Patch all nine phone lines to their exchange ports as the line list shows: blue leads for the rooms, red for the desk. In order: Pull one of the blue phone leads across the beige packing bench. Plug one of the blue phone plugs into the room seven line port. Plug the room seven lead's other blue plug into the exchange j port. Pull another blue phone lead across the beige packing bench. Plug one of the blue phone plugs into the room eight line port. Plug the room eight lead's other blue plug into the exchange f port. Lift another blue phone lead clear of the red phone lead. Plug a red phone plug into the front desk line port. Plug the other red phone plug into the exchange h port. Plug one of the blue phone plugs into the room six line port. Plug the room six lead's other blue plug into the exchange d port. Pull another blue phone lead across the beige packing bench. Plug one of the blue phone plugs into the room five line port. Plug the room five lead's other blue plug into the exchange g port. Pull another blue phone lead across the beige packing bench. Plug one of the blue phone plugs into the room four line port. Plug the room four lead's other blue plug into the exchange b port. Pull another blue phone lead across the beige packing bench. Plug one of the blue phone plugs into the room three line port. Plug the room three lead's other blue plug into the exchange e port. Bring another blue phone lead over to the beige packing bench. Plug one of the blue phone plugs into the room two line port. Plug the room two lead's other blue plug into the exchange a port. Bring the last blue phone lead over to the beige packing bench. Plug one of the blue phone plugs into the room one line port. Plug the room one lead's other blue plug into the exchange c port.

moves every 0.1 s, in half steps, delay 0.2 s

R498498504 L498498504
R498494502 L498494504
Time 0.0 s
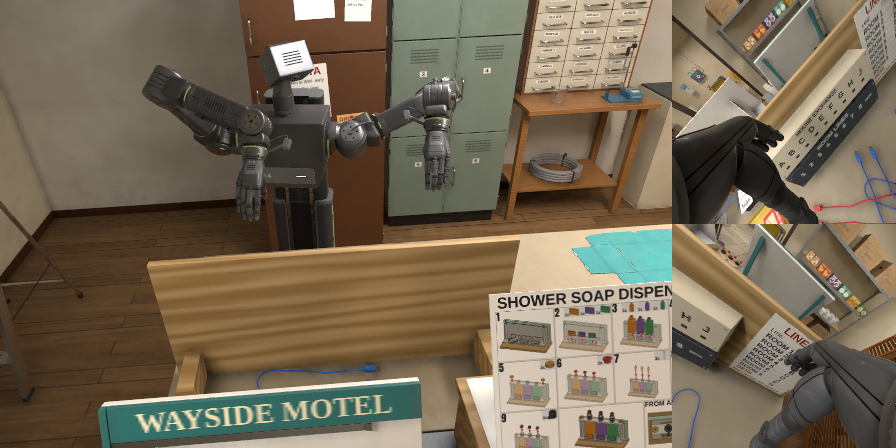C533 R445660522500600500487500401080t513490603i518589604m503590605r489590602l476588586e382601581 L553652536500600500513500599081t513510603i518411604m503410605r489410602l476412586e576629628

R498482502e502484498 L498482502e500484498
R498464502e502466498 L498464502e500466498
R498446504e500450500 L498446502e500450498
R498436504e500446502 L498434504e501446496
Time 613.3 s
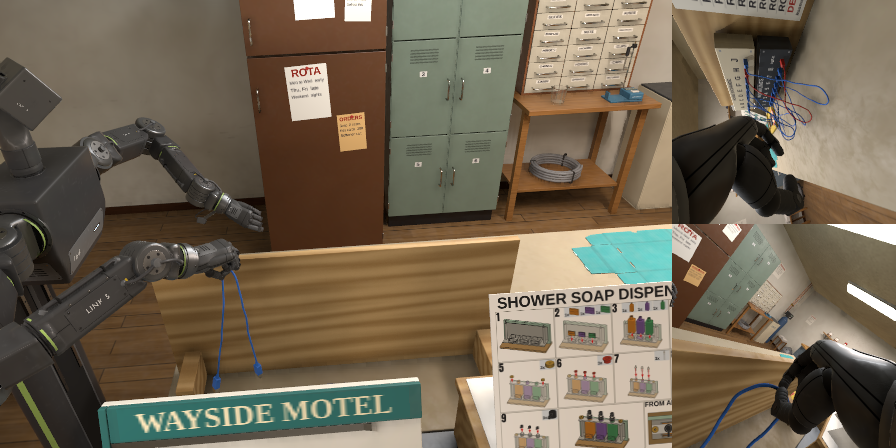C533 R440657452532591528568458560000t515533591i516543592m505538552r491536547l482535542e362636369 L433708573556568548435500576015t514480591i514441591m506464563r492467555l482467550e345651621

hold
hold
hold
hold
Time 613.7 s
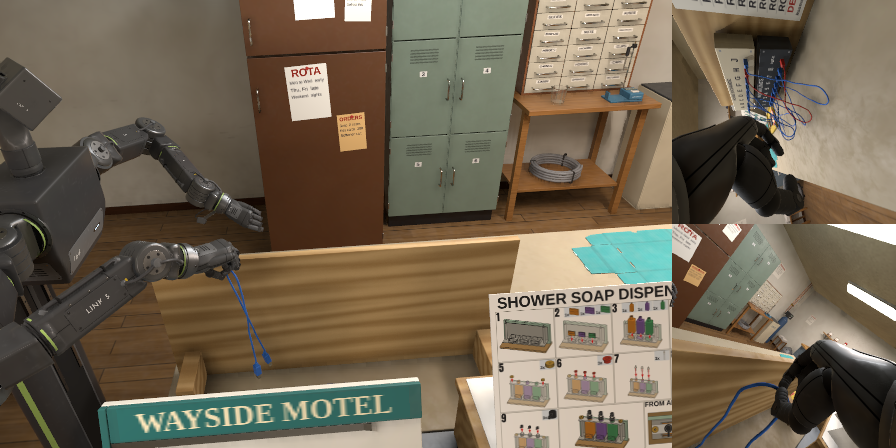C533 R440657452532591528568458560000t515533591i516543592m505538552r491536547l482535542e362636369 L433708573556568548435500576015t514480591i514441591m506464563r492467555l482467550e345651621

hold
hold
hold
hold
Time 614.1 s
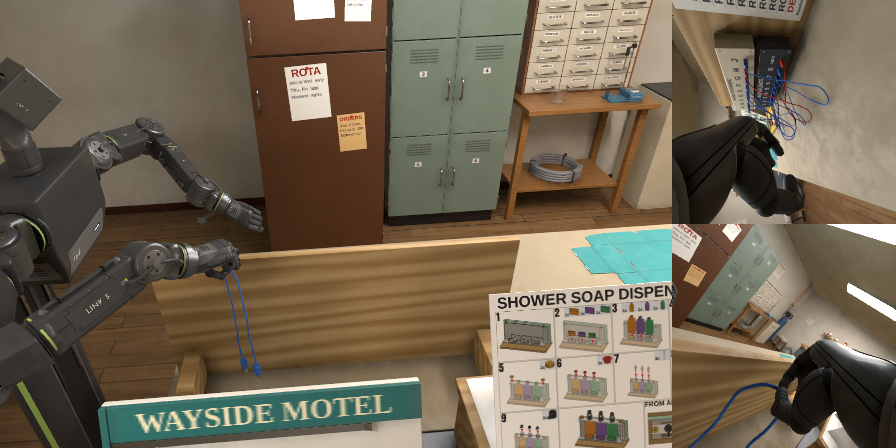C533 R440657452532591528568458560000t515533591i516543592m505538552r491536547l482535542e362636369 L433708573556568548435500576015t514480591i514441591m506464563r492467555l482467550e345651621

hold
hold
hold
hold
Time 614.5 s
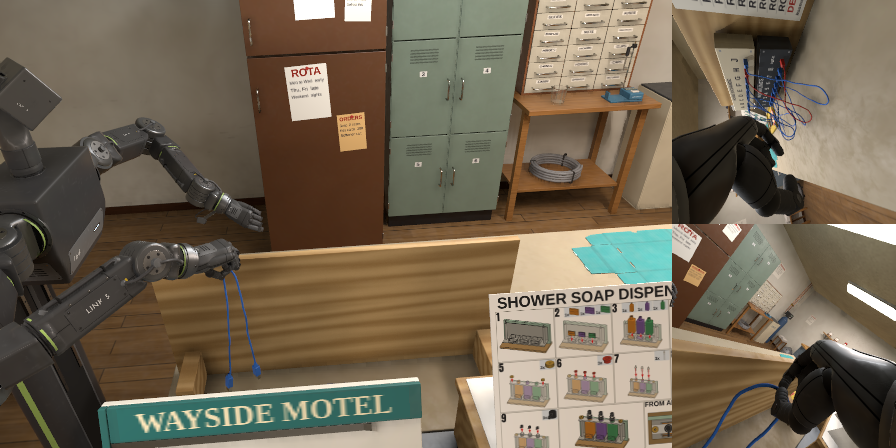C533 R440657452532591528568458560000t515533591i516543592m505538552r491536547l482535542e362636369 L433708573556568548435500576015t514480591i514441591m506464563r492467555l482467550e345651621

hold
hold
hold
hold
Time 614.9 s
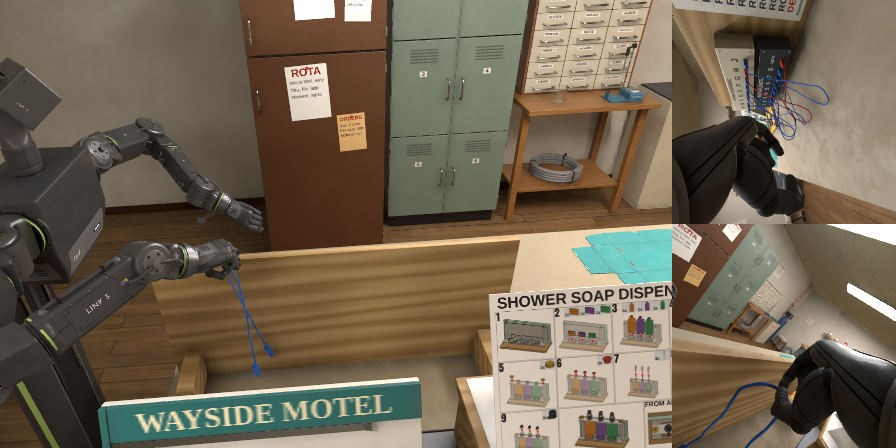C533 R440657452532591528568458560000t515533591i516543592m505538552r491536547l482535542e362636369 L433708573556568548435500576015t514480591i514441591m506464563r492467555l482467550e345651621

hold
hold
hold
hold
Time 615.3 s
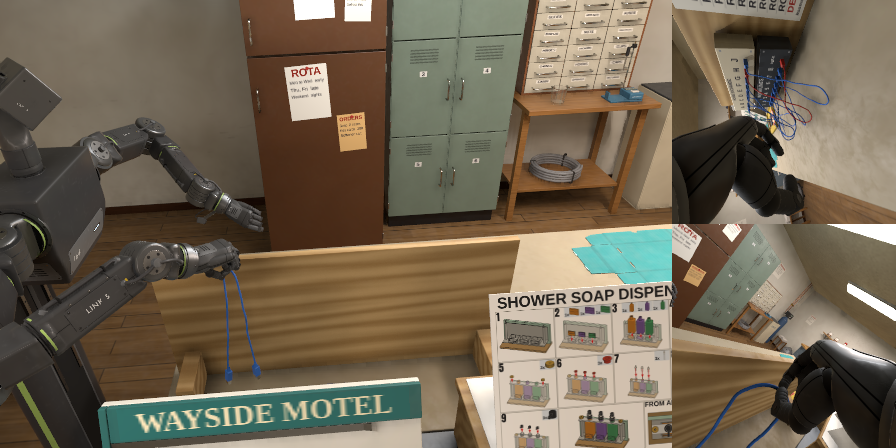C533 R440657452532591528568458560000t515533591i516543592m505538552r491536547l482535542e362636369 L433708573556568548435500576015t514480591i514441591m506464563r492467555l482467550e345651621

hold
hold
hold
hold
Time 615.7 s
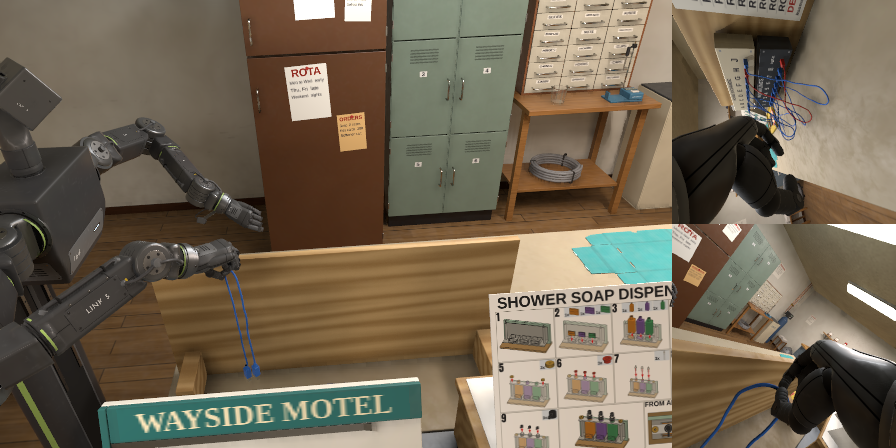C533 R440657452532591528568458560000t515533591i516543592m505538552r491536547l482535542e362636369 L433708573556568548435500576015t514480591i514441591m506464563r492467555l482467550e345651621

hold
hold
hold
hold
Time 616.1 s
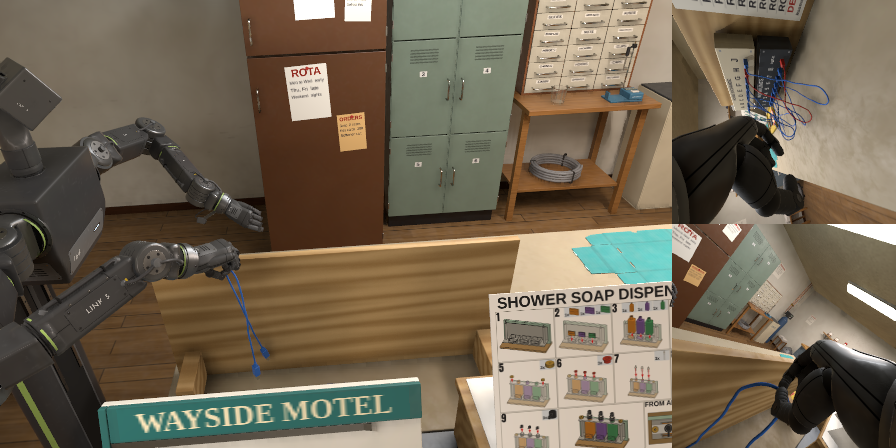C533 R440657452532591528568458560000t515533591i516543592m505538552r491536547l482535542e362636369 L433708573556568548435500576015t514480591i514441591m506464563r492467555l482467550e345651621

hold
hold
hold
hold
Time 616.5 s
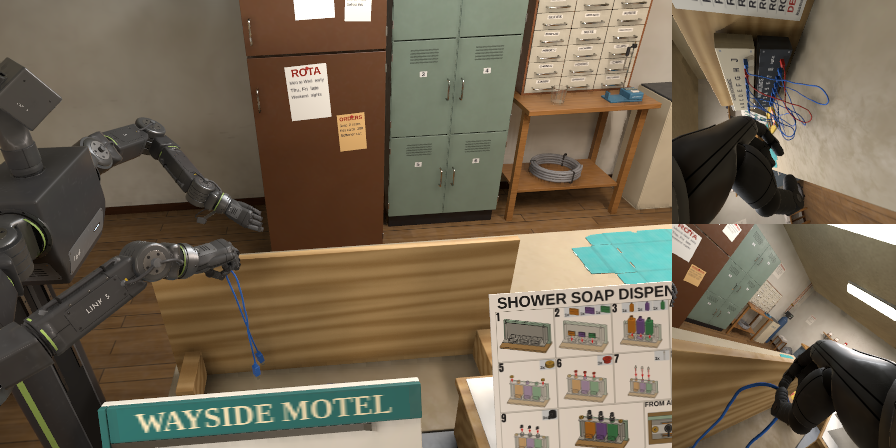C533 R440657452532591528568458560000t515533591i516543592m505538552r491536547l482535542e362636369 L433708573556568548435500576015t514480591i514441591m506464563r492467555l482467550e345651621

hold
hold
hold
hold
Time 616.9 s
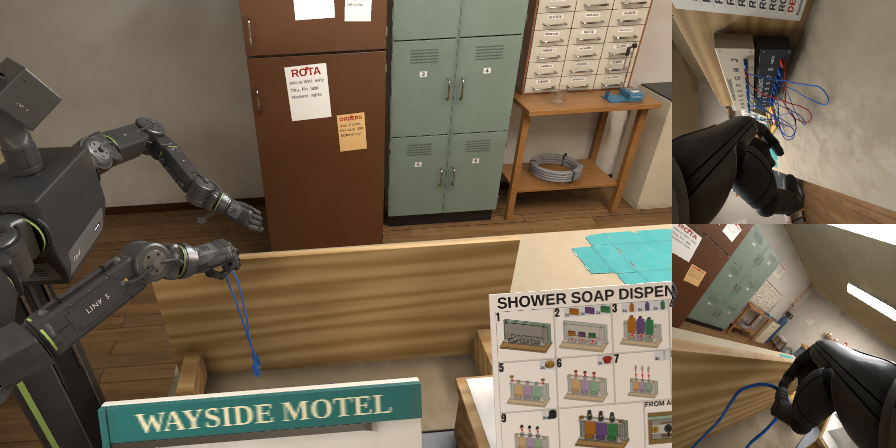C533 R440657452532591528568458560000t515533591i516543592m505538552r491536547l482535542e362636369 L433708573556568548435500576015t514480591i514441591m506464563r492467555l482467550e345651621

hold
hold
R497478496
R497458490
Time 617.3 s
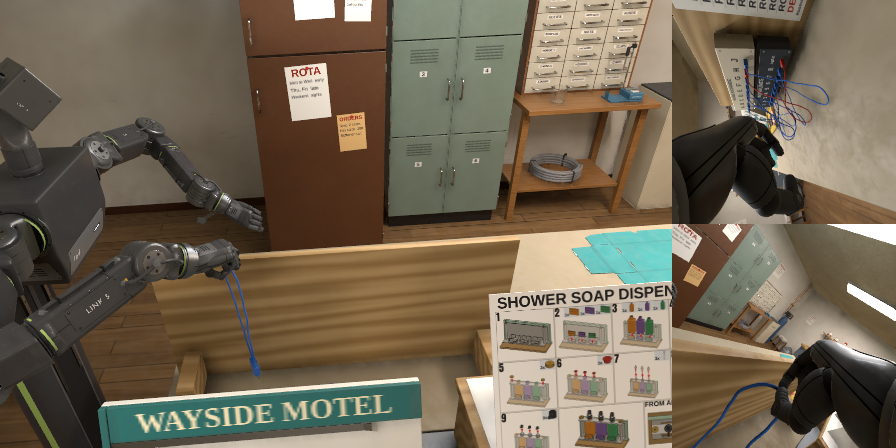C533 R440657452532591528568458560000t515533591i516543592m505538552r491536547l482535542e362636369 L433708573556568548435500576015t514480591i514441591m506464563r492467555l482467550e345651621

R498442486
R498442486
R499458492
R499478496
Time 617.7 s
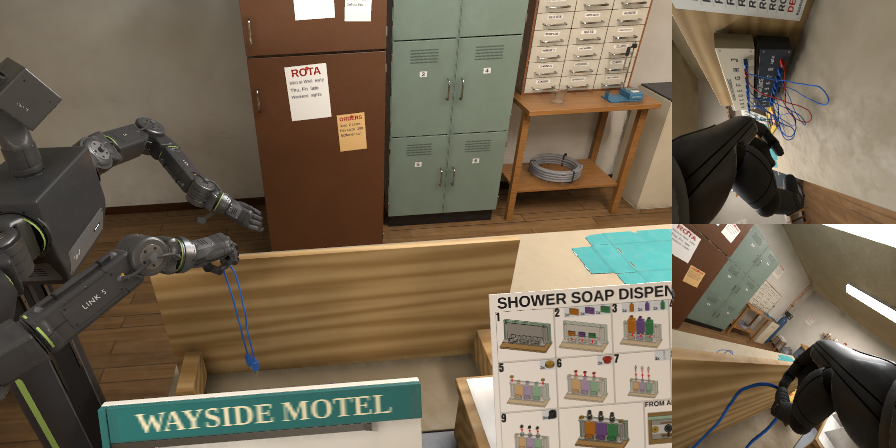C533 R440650451532591528568458559000t515533591i516543592m505538552r491536547l482535542e362634369 L433708573556568548435500576015t514480591i514441591m506464563r492467555l482467550e345651621

hold
hold
hold
hold
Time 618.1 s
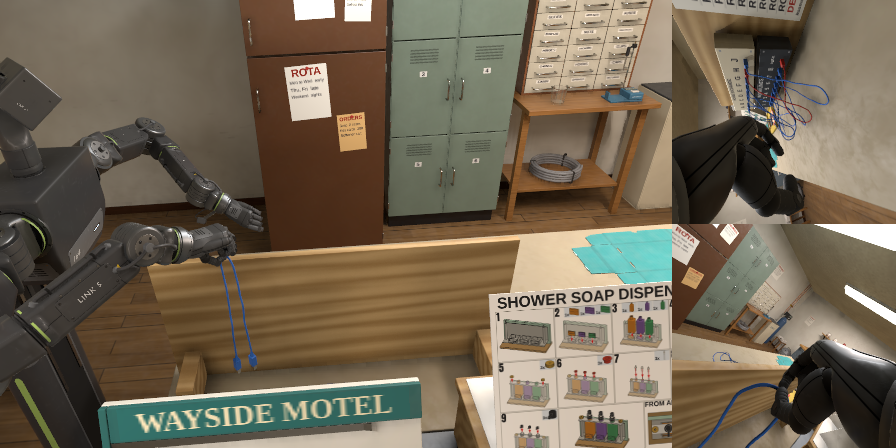C533 R440646450532591528568458560000t515533591i516543592m505538552r491536547l482535542e362633369 L433708573556568548435500576015t514480591i514441591m506464563r492467555l482467550e345651621

hold
hold
B497504494
B492510484
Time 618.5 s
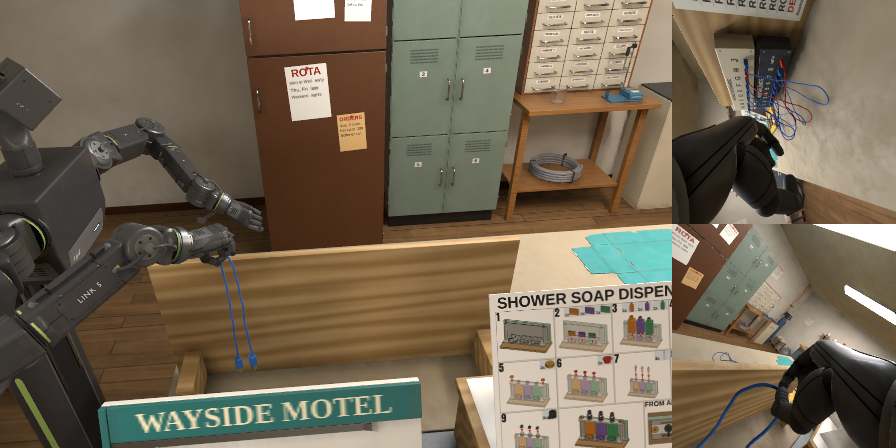C533 R440646450532591528568458560000t515533591i516543592m505538552r491536547l482535542e362633369 L433708573556568548435500576015t514480591i514441591m506464563r492467555l482467550e345651621

B487518473
B481526463
B476533453
B473539444
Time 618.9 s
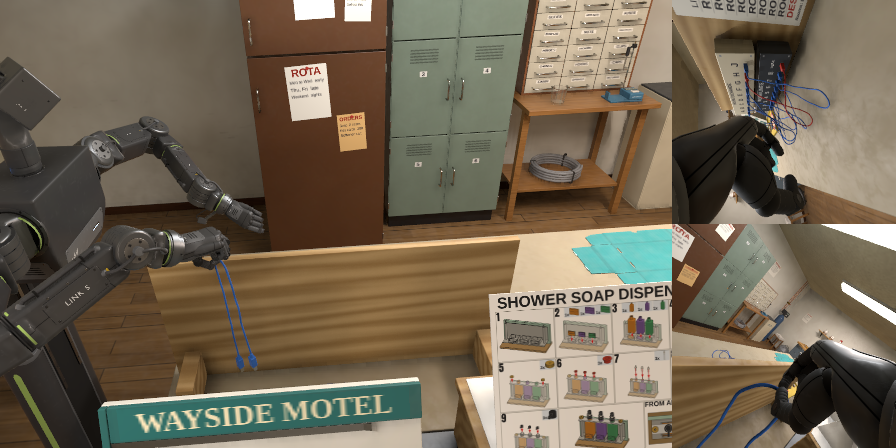C533 R434646447533591526572458555000t515533591i516543592m505538552r491536547l482535542e347633373 L434708571558568545439500579015t514480591i514441591m506464563r492467555l482467550e349651625

B470544436
B467549429
B465552425
B463554422
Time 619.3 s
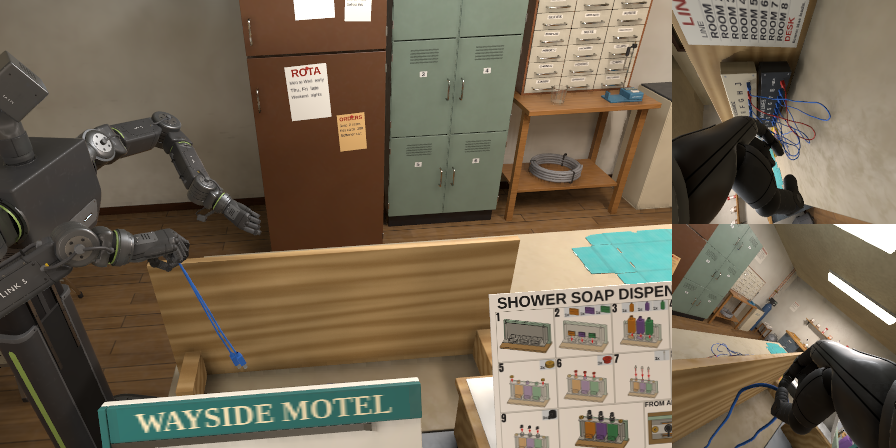C533 R412646446537591520580458542000t515533591i516543592m505538552r491536547l482535542e312633388 L433708567565568534454500589015t514480591i514441591m506464563r492467555l482467550e361651636

B462556420
B463556420
B464554422
B465552425
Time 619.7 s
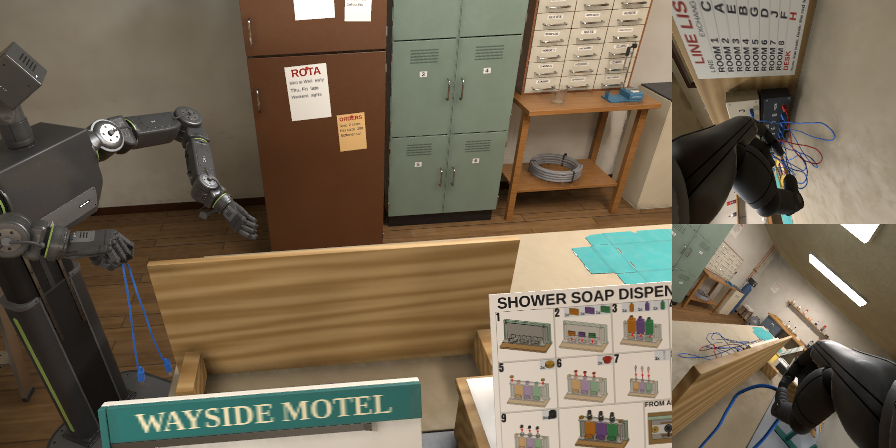C533 R383646449541591511588458522000t515533591i516543592m505538552r491536547l482535542e273633416 L432708562571568518476500597015t514480591i514441591m506464563r492467555l482467550e378651645

B467549430
B470544437
B474537445
B478531454
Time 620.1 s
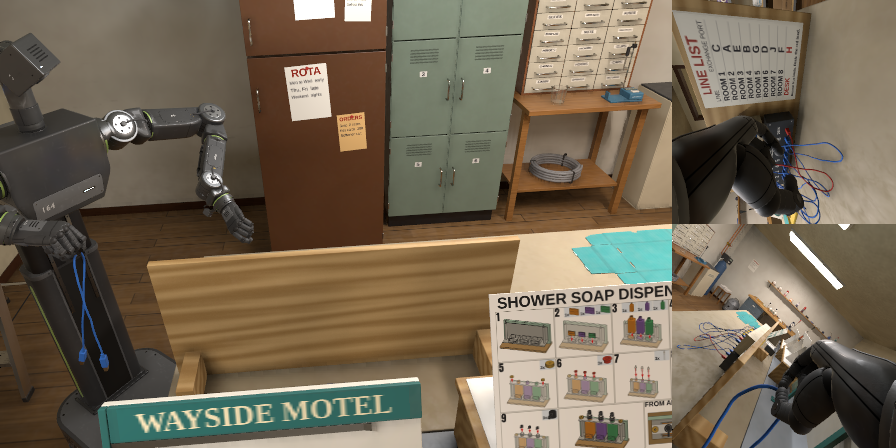C533 R358646458542591501591458503000t514533591i516543592m505538552r491536547l482535542e244633448 L430708558573568502497500600015t514480591i514441591m506464563r492467555l482467550e394651650

B482525464
B487517474
B493509486
B497505494
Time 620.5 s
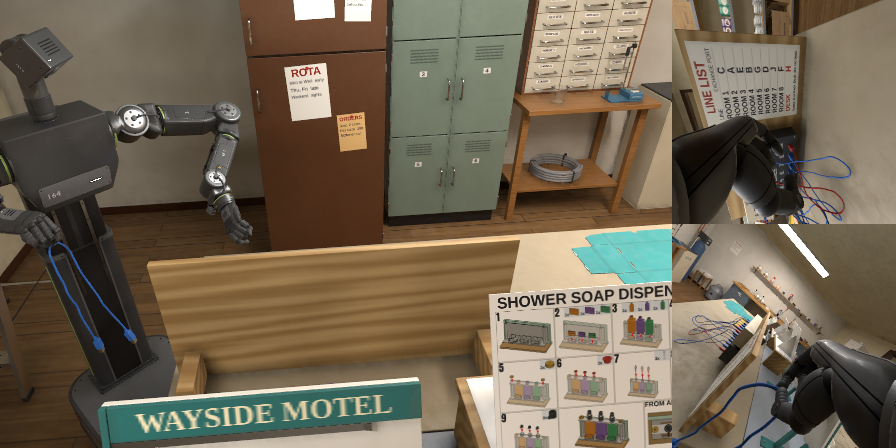C533 R344646466542591496590458491000t514533591i516543592m505538552r491536547l482535542e231633468 L429708555573568492510500599015t514480591i514441591m506464563r492467555l482467550e404651651

B497507495
B493514490
B488523483
B484531476
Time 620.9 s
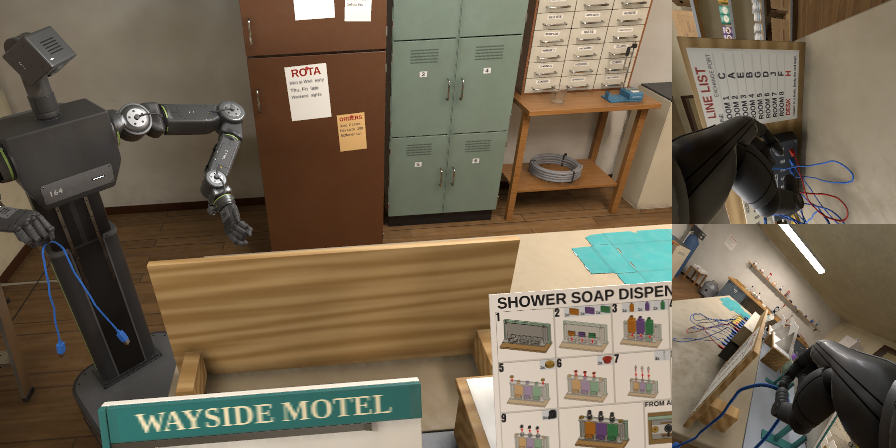C533 R342647466542591495590458489000t514533591i516543592m505538552r491536547l482535542e230633473 L429708554573568491513500599015t514480591i514441591m506464563r492467555l482467550e407651653

B481539471
B478545467
B476551462
B474556458
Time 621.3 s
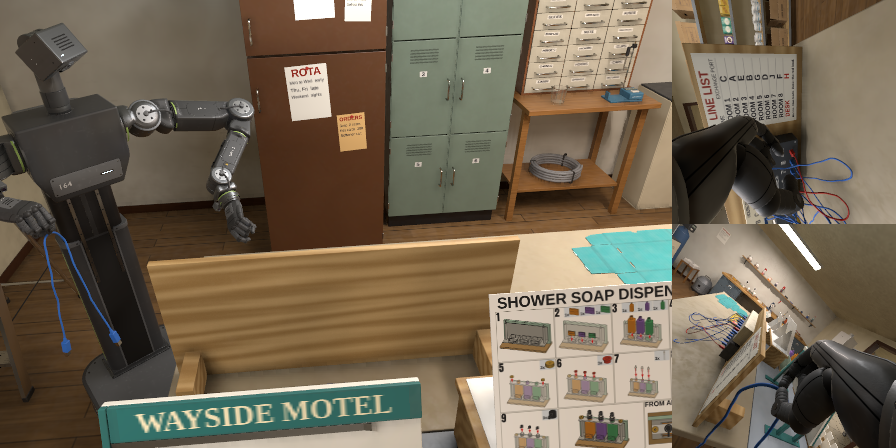C533 R338646479542591492589458482000t514533591i516543592m505538552r491536547l482535542e227633495 L431708560572568485520500598015t514480591i514441591m506464563r492467555l482467550e418651660

B472560455
B470562454
B470564453
B470564452
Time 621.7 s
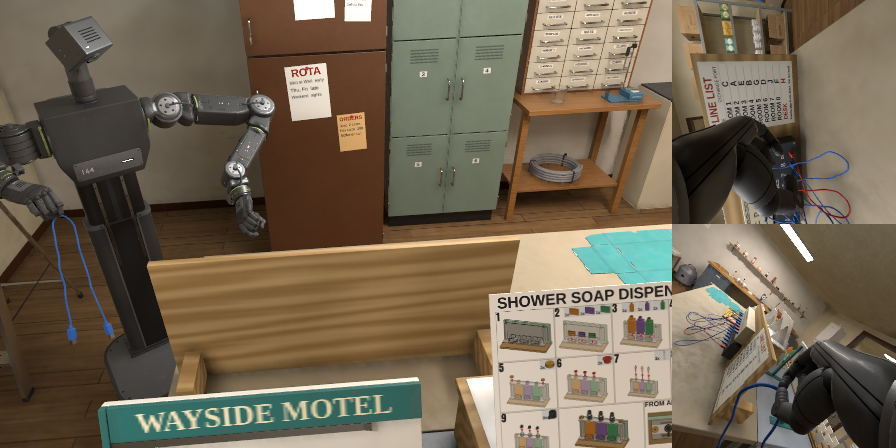C533 R335646498540591487586458471000t514533591i516543592m505538552r491536547l482535542e226633530 L437708567570568476532500595015t514480591i514441591m506464563r492467555l482467550e437651668

B471563453
B471561455
B473558457
B475553460
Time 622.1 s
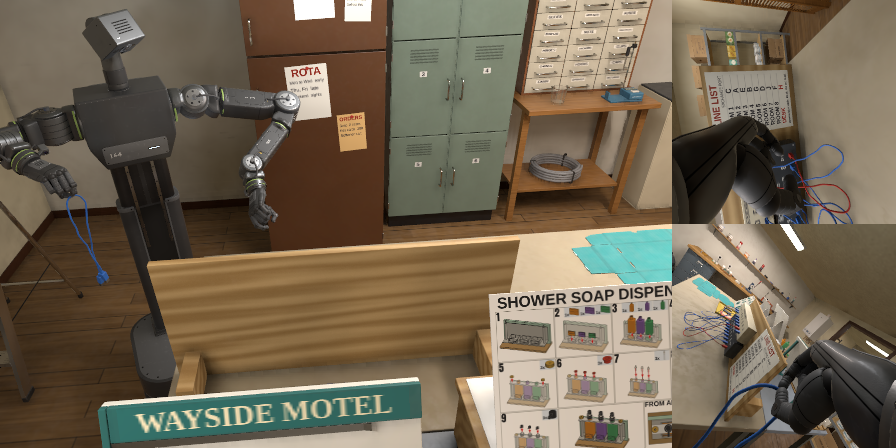C533 R334646521538591481581458460000t514533591i516543592m505538552r491536547l482535542e231633567 L445708575566568467545500589015t514480591i514441591m506464563r492467555l482467550e459651674

B477548464
B479542469
B483535474
B487527480
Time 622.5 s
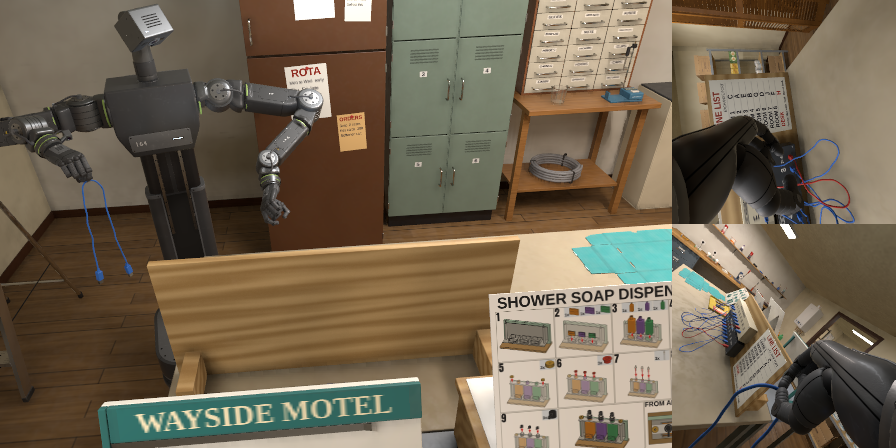C533 R336646539535591477576458450000t514533591i516543592m505538552r491536547l482535542e238633595 L452708580561568459555500583015t514480591i514441591m506464563r492467555l482467550e476651677

B491519486
B495510492
B498504497
B500503499
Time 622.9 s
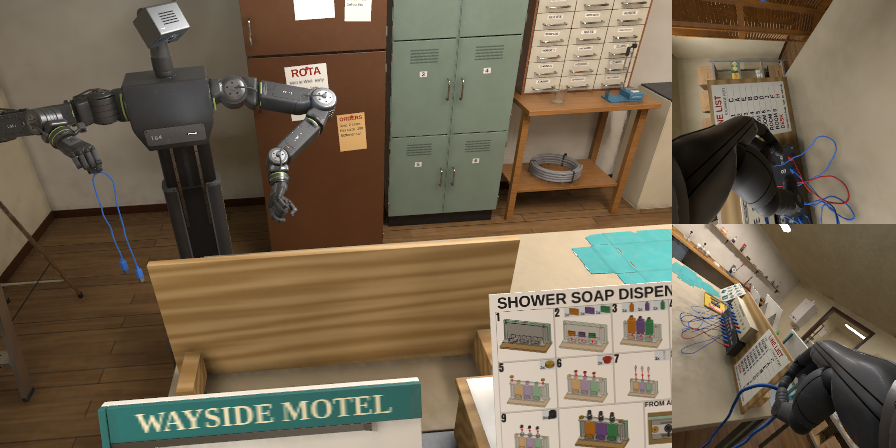C533 R338646548534591475573458446000t514533591i516543592m505538552r491536547l482535542e242633606 L456708582559568456560500580015t514480591i514441591m506464563r492467555l482467550e483651677

B500507499
B500513499
B500518498
R509496507 B501523497
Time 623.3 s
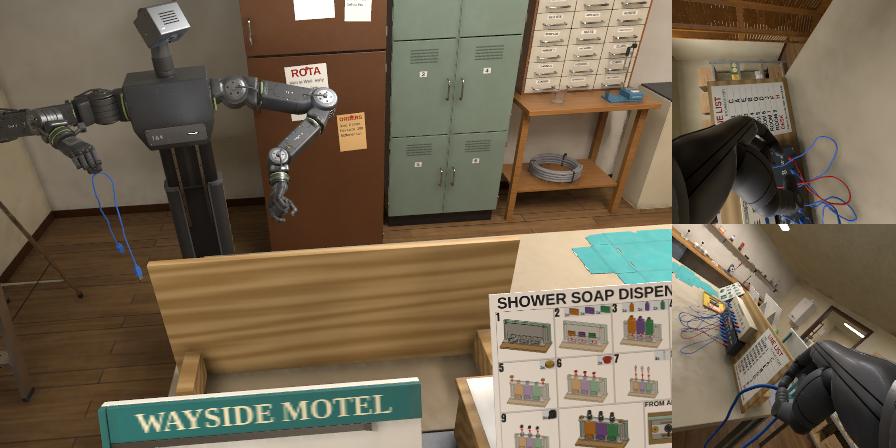C533 R338646548534591475573458446000t514533591i516543592m505538552r491536547l482535542e244633608 L457708581559568456560500580015t514480591i514441591m506464563r492467555l482467550e486651678

B501527497
B501531497
B500535496
B501539495
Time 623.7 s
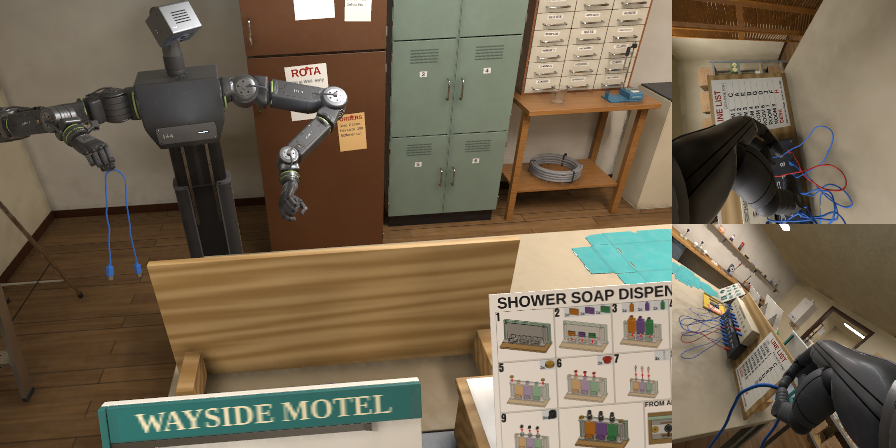C533 R348646550534591475572458445000t514533591i516543592m505538552r491536547l482535542e255633611 L467708583558568455561500580015t514480591i514441591m506464563r492467555l482467550e497651679

B501543495
B501547495
B501551495
B501554494
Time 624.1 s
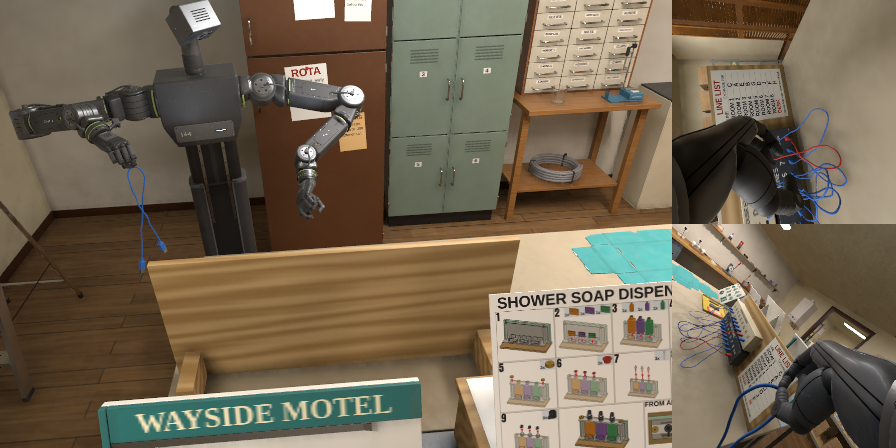C533 R362646554534591474572458444000t514533591i516543592m505538552r491536547l482535542e271633616 L482708585558568455562500579015t514480591i514441591m506464563r492467555l482467550e515651680

B501557493
B502559493
B502562493
B502565493
